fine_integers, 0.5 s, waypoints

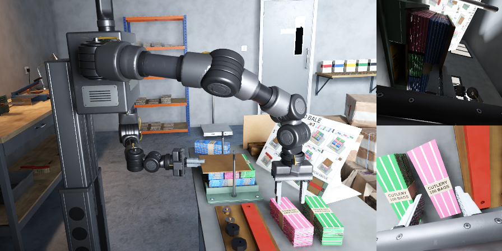R 636 -355 101, 1 0 -100, -100 4 -1, 62. L 390 -14 94, 99 -17 0, 0 0 100, 3. Base. Camera 308 -1191 583, 2 96 -27, 100 -4 -3
63641,-35546,10124,-21780,22593,-61,6174,38970,-1409,9377,12822,10795,10834,338,0,0,0

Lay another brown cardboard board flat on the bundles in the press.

63650,-35528,10121,-21781,22595,-58,6174,38103,-1429,9455,12785,10857,10899,1339,-9,0,0
